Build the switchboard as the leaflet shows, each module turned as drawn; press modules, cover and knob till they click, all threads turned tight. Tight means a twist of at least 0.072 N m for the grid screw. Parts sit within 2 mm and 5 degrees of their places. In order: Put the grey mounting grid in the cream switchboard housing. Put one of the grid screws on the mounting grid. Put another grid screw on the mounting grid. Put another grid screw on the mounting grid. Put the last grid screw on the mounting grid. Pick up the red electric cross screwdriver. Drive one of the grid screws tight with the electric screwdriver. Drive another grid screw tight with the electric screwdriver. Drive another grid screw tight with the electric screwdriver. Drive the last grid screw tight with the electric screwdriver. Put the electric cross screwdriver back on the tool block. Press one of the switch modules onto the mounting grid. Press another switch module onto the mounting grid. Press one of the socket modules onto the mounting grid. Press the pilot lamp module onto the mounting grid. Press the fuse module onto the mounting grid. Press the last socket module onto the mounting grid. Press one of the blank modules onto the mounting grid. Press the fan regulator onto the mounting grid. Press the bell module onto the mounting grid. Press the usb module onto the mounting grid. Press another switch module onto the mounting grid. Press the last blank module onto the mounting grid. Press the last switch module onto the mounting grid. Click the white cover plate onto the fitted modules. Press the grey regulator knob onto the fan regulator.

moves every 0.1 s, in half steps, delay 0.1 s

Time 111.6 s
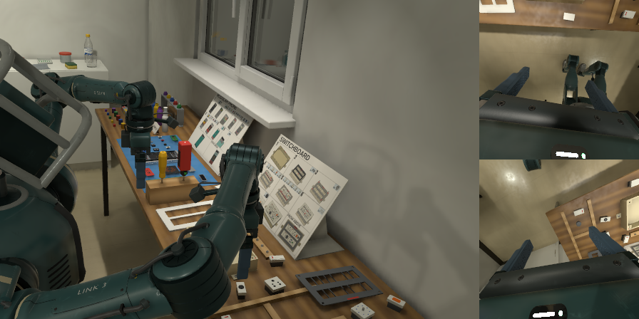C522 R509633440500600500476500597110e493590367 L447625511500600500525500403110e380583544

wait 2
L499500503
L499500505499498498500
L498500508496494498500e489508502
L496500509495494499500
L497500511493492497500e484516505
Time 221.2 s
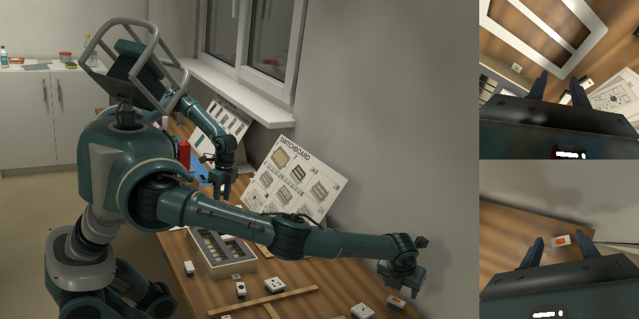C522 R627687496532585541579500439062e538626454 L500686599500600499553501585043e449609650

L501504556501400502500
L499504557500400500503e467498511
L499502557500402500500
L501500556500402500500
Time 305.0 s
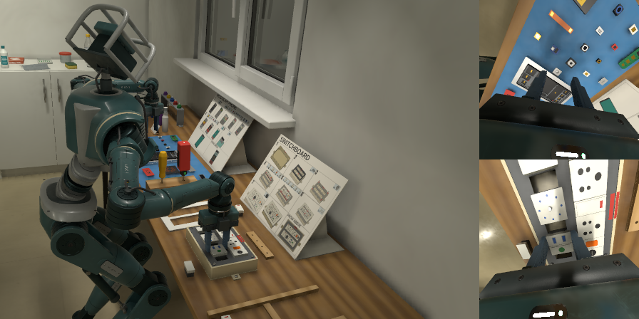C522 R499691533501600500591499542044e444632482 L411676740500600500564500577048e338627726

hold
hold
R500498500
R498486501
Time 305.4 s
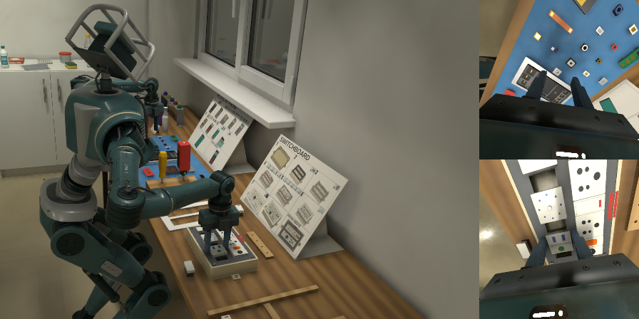C522 R500690533501600500591499542048e444632482 L411676740500600500564500577048e338627726

R500474504
R505464520501490502500
R510460540499476503500
R513472560498466504500
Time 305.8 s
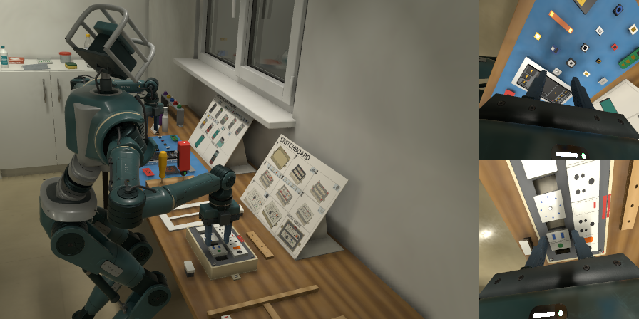C522 R500684536500600500588500547048e449630483 L411676740500600500564500577048e338627726

R517490574499460505500
R521502585501454506500
R523506596501448506503
R523508600501446506500
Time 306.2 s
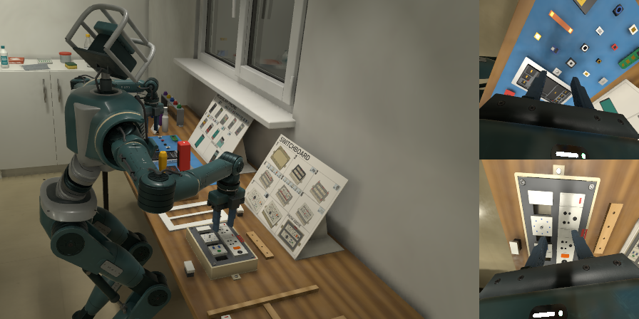C522 R504682551497600499572503569048e464622488 L411676740500600500564500577048e338627726

R523510600503444505500e593452582
R525512599503444505500
R526510601503446505500
R524510602504446507500
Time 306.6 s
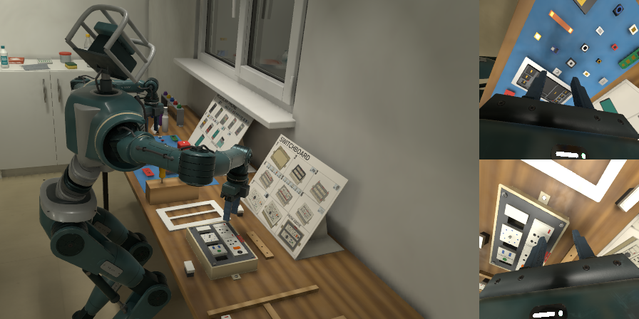C522 R509684573493600497536505593051e486611507 L411676740500600500564500577048e338628726

R523510600507446508500
R524512598507446508500
R523512593506448506500
R518508576505460504500e525502576
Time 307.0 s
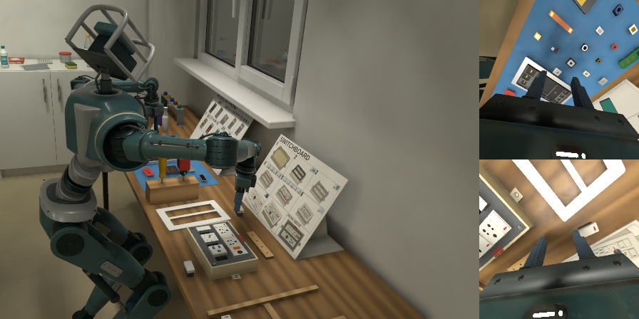C522 R514686596488599496495503600051e499610529 L411676740500600500564500577048e338628726

R513504553504472502500
R508502525503486501500
hold
hold
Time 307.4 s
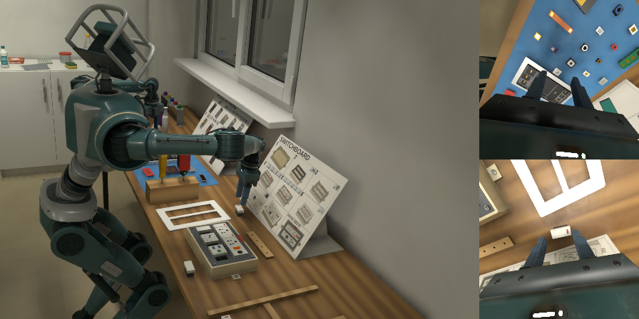C522 R517688608486599496472500596051e503610542 L411676740500600500564500577048e338627726

hold
R498522501
R495542503500498500500
R495542503
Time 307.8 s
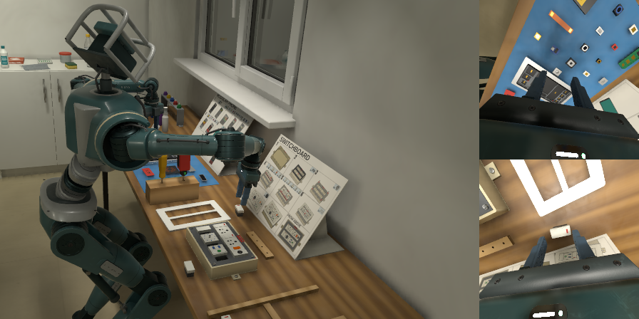C522 R517689608487599496472500596051e503611542 L411676740500600500564500577048e338627726

R498530501502500499500
R499518498
hold
R500500500
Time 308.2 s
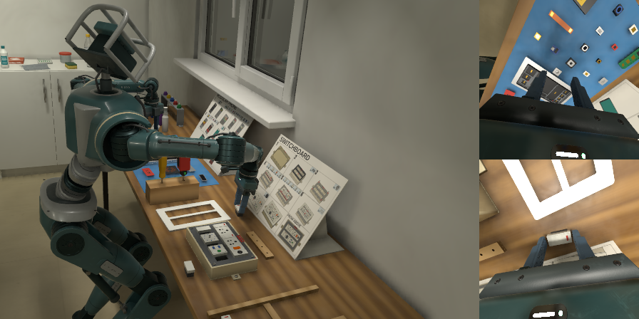C522 R516697608487599496471500596051e504615543 L411676740500600500564500577048e338627726

R500500500500500500482
hold
hold
hold
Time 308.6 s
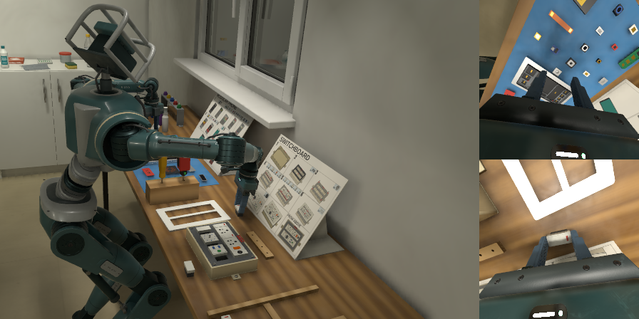C522 R516697608487599497471500596044e504615543 L411676740500600500564500577048e338627726

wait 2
R500486500
R500472496500504500500
R489466478500518500500
R479466457499532498500
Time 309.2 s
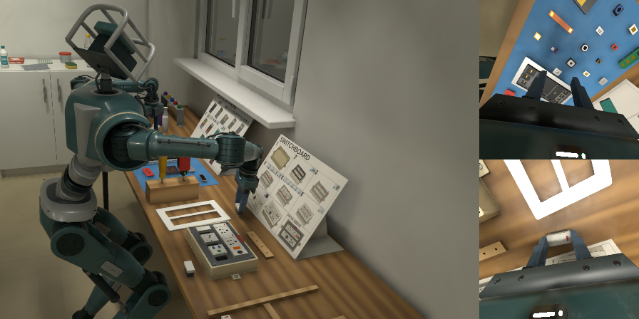C522 R516694608487599497473500596044e503613542 L411676740500600500564500577048e338627726

R471470440498544497500
R468472431499552498500e467480417
R463472422499558498500
R458472415499562498500
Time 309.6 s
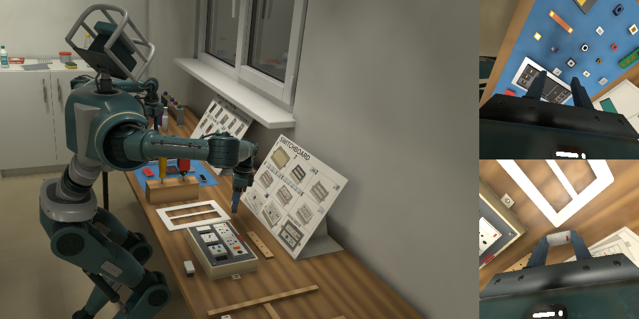C522 R510687596489599500504500600044e498609526 L411676740500600500564500577048e338627726

R457474414499566498500
R459472413500566500500
R458474411501566502500
R458478411501566502500
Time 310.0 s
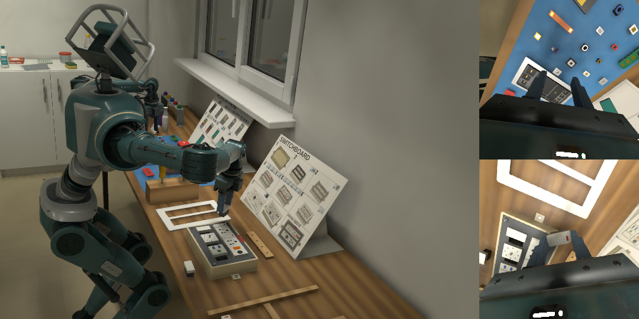C522 R501680577492599506552499586044e482612503 L411676740500600500564500577048e338627726

R458488411501566502500
R459500417502562503500
R472518442500542504500e416556464
R487532471499520503500e461528489
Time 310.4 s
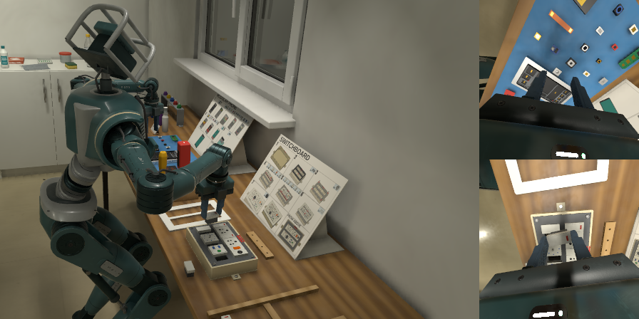C522 R492678557495599512586498550044e457625485 L411676740500600500564500577048e338627726

R498524489498508501500e489506497
Re496500498
hold
hold
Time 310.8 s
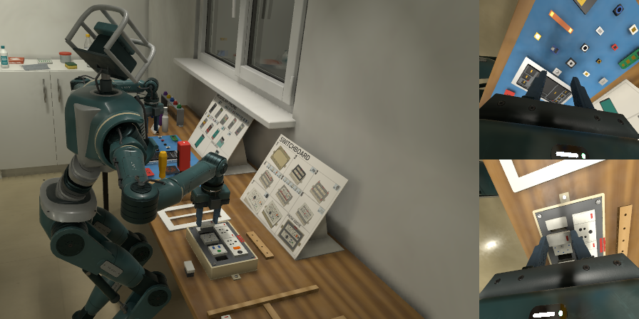C522 R490682554495599512591499542044e452629484 L411676740500600500564500577048e338628726

R498514501
R497526499
R497528499
R498524501
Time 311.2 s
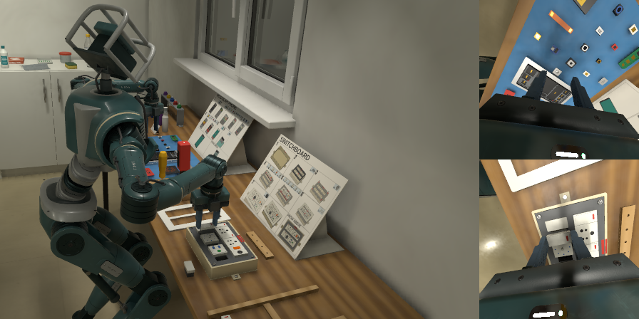C522 R490685554495599512591499542044e452629484 L411676740500600500564500577048e338628726

R500514500
hold
hold
R500514500
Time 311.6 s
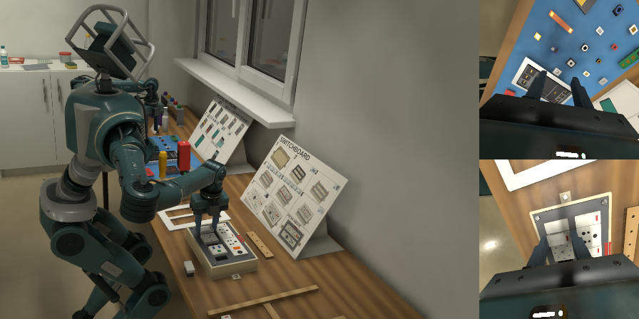C522 R490688554495599512591499542044e452628484 L411676740500600500564500577048e338627726

R500524500
R500526500
R499528498e505490501
R499528498e505490501
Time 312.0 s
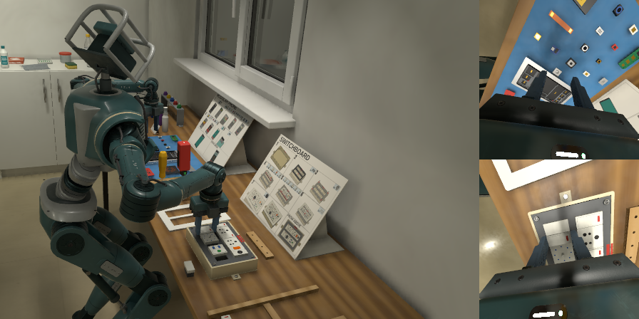C522 R490690554495599512591499542044e452628484 L411676740500600500564500577048e338627726

hold
hold
hold
R499508498
R501498497
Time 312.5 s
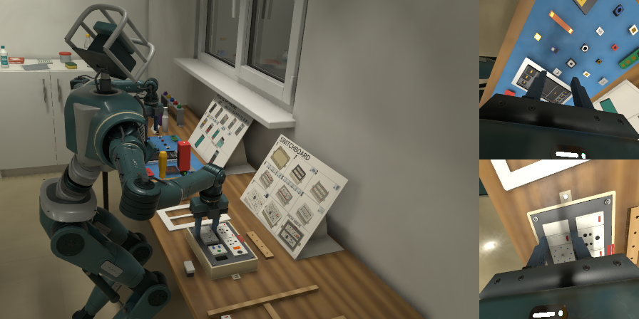C522 R490691554495599513591499542044e452627484 L411676740500600500564500577048e338627726

R501496497
hold
hold
R502496499498500501510
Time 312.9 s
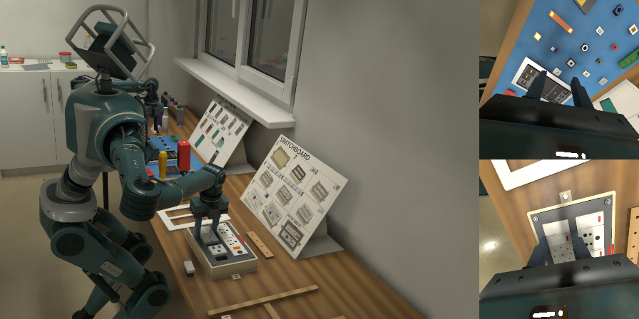C522 R490691554495599513591499542044e452627484 L411676740500600500564500577048e338628726

R501496497498500501504
R500496500
R500486500
R499474498500504500500
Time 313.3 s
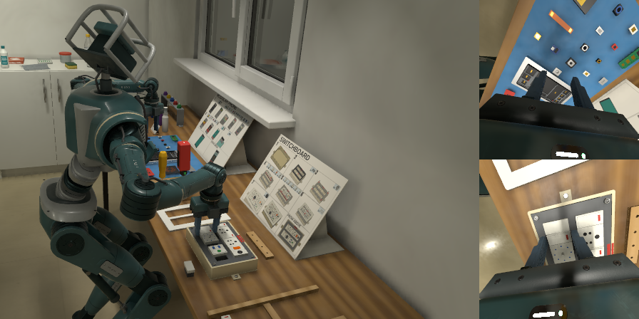C522 R490689554495599512591500542048e452627484 L411676740500600500564500577048e338627726

R495466484498520501500
R492464467495542503505
R491478450491564505500e446526488
R488496437490578506505
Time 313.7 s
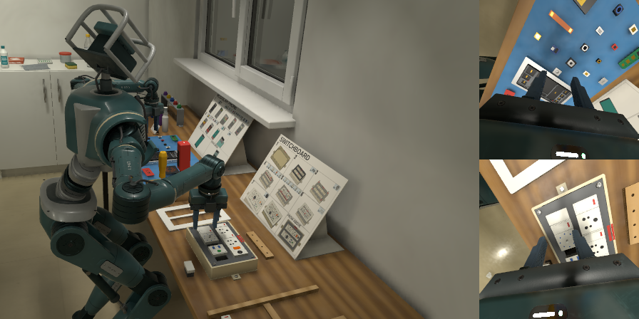C522 R489682548496599511598502520053e447629482 L411676740500600500564500577048e338627726

R485508432490584506500
R485514432489584504503e431520495
R485516432490586503500e432520499
R485516432491586501500e435516504
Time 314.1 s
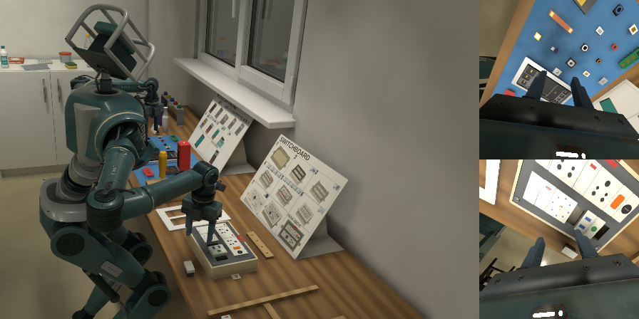C522 R485684532498600506586505449058e428635481 L411676740500600500564500577048e338628726

R485516432491582501500e439516507
R486514438493578500504e447512509
R490510452493562500500e462508507
R492508467496540500500
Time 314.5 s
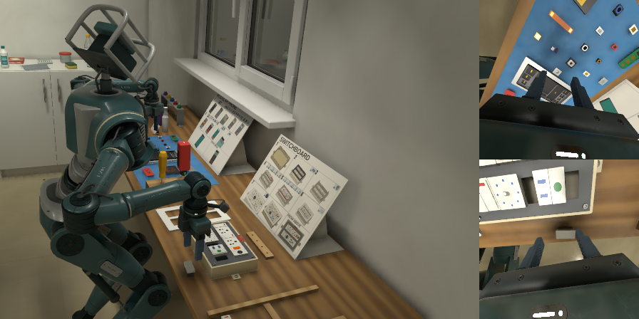C522 R482687519500600501548501412062e418638482 L411676740500600500564500577048e338628726

R497504483497520499500
hold
hold
hold
hold
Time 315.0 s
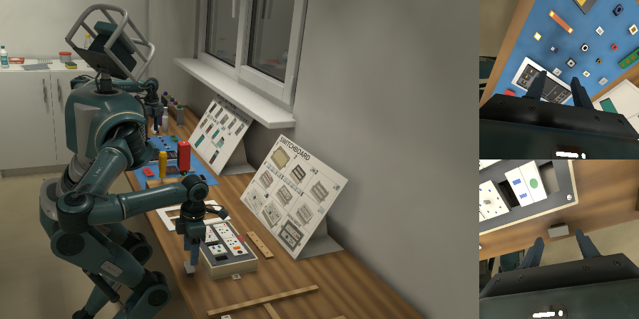C522 R482688516500600500535500407062e414638482 L411676740500600500564500577048e338627726

hold
R498502501
hold
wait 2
R500520500501502502500
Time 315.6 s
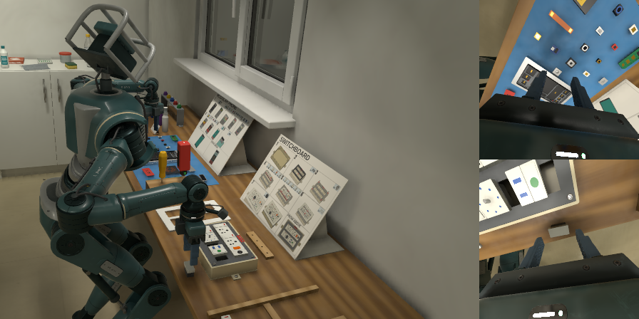C522 R482688516500600500536500407062e414638482 L411676740500600500564500577048e338627726

R498542501501504502494
R500542500e498506501
R500530500
R501516502
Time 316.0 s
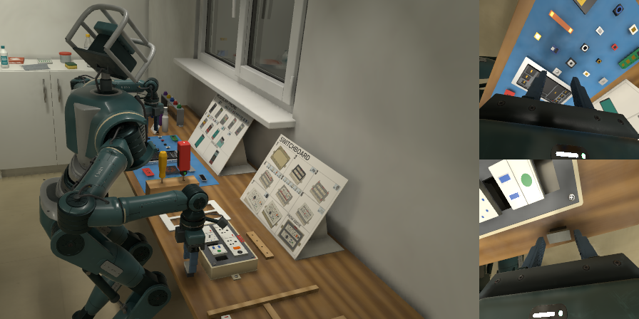C522 R481696516499600500534500406056e414638482 L411676740500600500564500577048e338627726

hold
R500500500
R500500500502500499477
hold
hold
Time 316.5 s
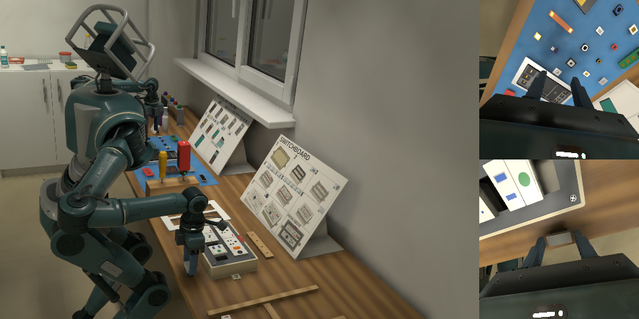C522 R481697517499600501534501406053e414639483 L411676740500600500564500577048e338627726

hold
hold
hold
R500486500
R500470500500498500500
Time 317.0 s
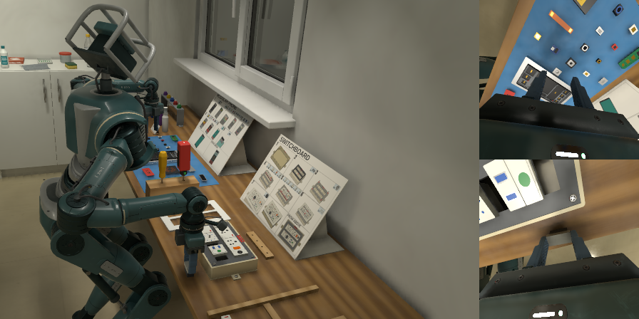C522 R482697517500600501534501406044e414639483 L411676740500600500564500577048e338627726

R503452501500490500500e506498499
R511438503500478500500e517500497
R525440506500450500500e538490493
R537454511500424500500e553484491
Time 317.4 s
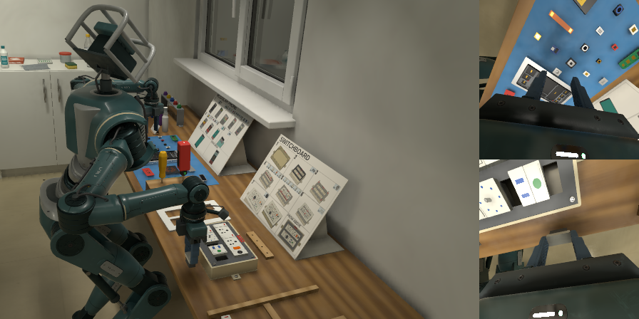C522 R483687517500600501542501409044e415638482 L411676740500600500564500577048e338628726

R542474512500412500500e556482492
R545488513499406498500e555482495
R547496512499404498500e552482497
R548500513499404498500e551484500
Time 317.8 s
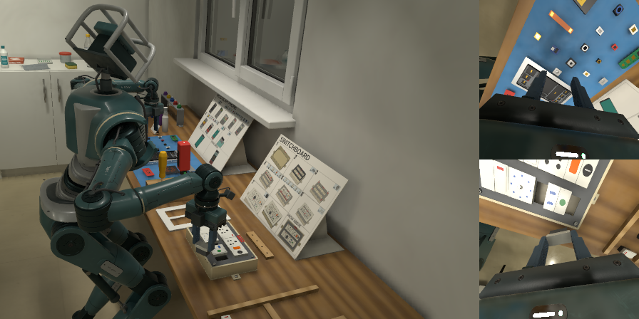C522 R491680519500600500588500453044e427634480 L411676740500600500564500577048e338628726

R545502513502404499500e548484502
R542504512500410500500e543486502
R531508509499432498500
R520512506499458498500
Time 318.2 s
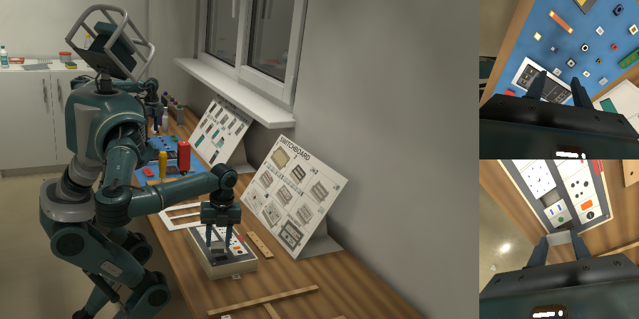C522 R502680522500600500597500523044e439631481 L411676740500600500564500577048e338628726

R508510502500480500500
hold
hold
R500500500
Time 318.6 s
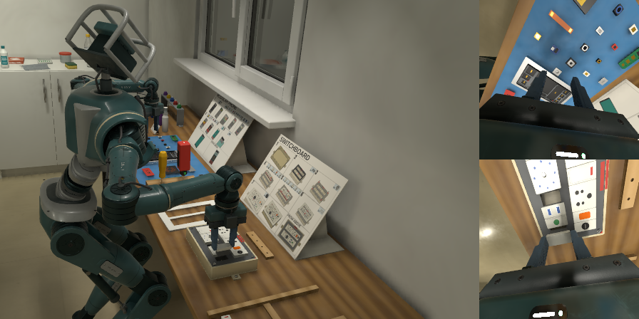C522 R504682523500600500591500542044e441629481 L411676740500600500564500577048e338627726

R500502500
R500514500
R500526500
R500528500
R500524500
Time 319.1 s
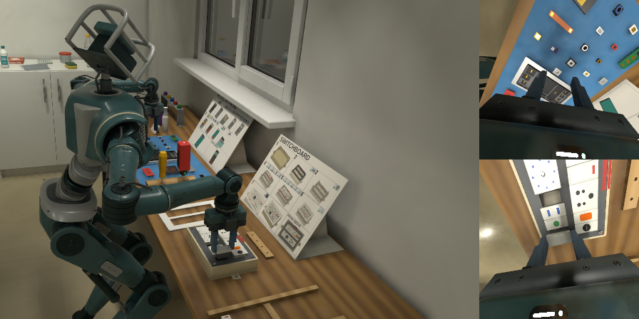C522 R504685523500600499591500542044e441629481 L411676740500600500564500577048e338627726

R500516500
hold
hold
hold
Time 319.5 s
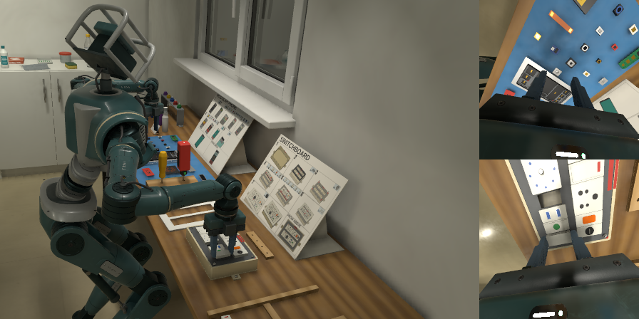C522 R504688523500600499591500542044e442629481 L411676740500600500564500577048e338627726

R502512499
R502522499
R502526499
R500528500
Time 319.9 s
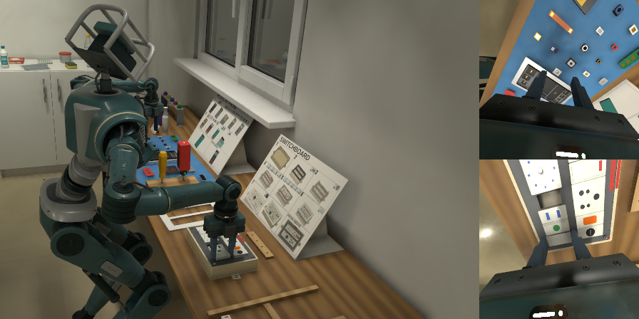C522 R504690523501600500591500542044e442628481 L411676740500600500564500577048e338627726

R500524500
hold
hold
R500510500e496512500
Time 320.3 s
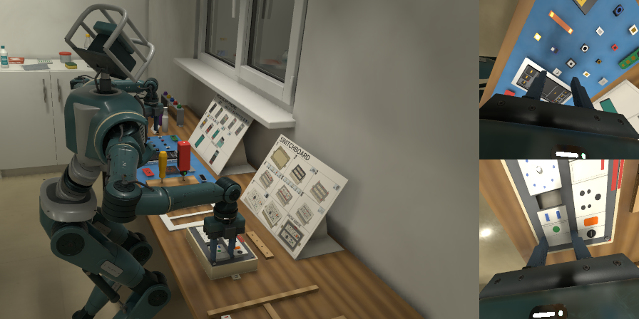C522 R504691523501600499591500542044e442628481 L411676740500600500564500577048e338627726

R500498500e496510500
R500496500
hold
hold
R500496500502500499510
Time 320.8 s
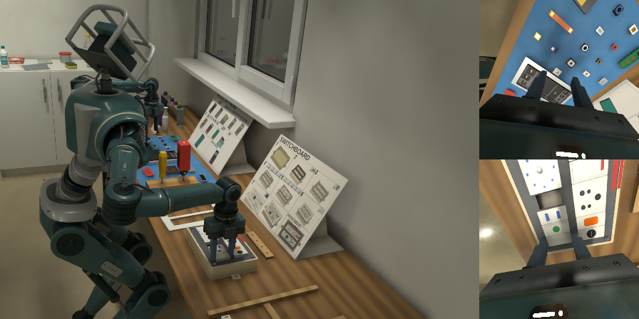C522 R504691523500600499591500542044e442629481 L411676740500600500564500577048e338628726

R500496500502500499504
R500496500500500500500
hold
R500498500
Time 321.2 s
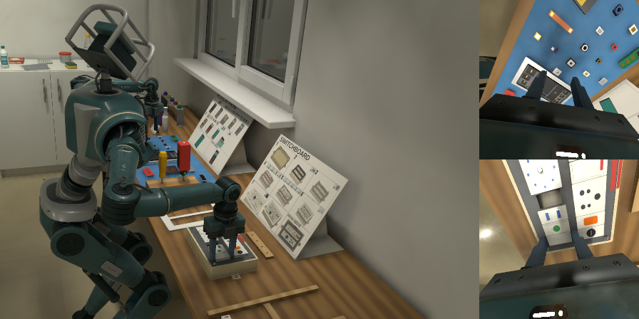C522 R504690523501600500591499542048e441629481 L411676740500600500564500577048e338627726

R500488500
R501476495500504500500
R505478469500524500500
R506484440500546500504
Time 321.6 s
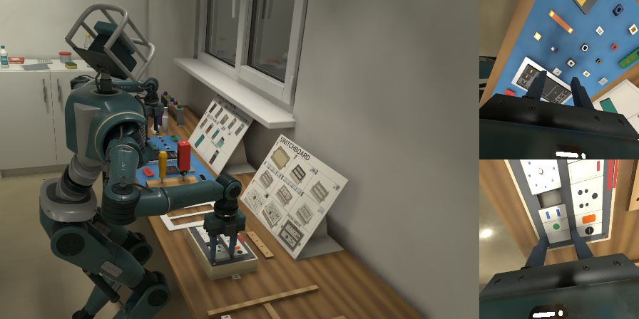C522 R504687523501600500591500541048e441629481 L411676740500600500564500577048e338627726

R509494422500560500500e470512497
R510500412500570500503e474516499
R511504402500578500500e478508499
R512508395498582501503e486506499
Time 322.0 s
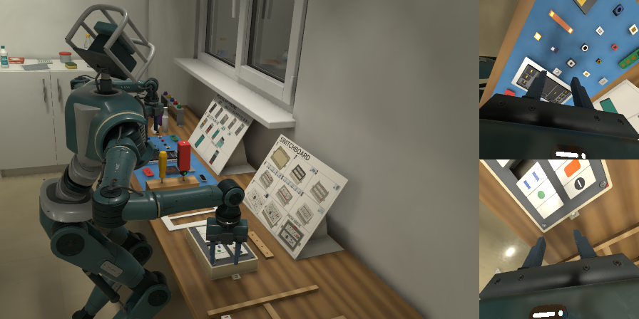C522 R506685506501600500600499498055e435632480 L411676740500600500564500577048e338627726

R512508392498584501500e496506500
R512508392500584500503e503504501
R512508392498584501500e510500501
R513506397497580499500e522498501
